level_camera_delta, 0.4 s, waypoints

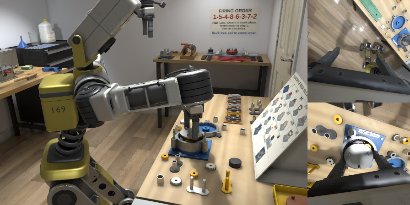R 130 463 927, 0 100 0, -20 0 98, 83. L -33 137 1342, 0 100 0, 24 0 -97, 110. Base. Camera 1366, -1 35 94, 100 3 0

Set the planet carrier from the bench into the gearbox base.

R500501503500493500490 L500500500 B500500500
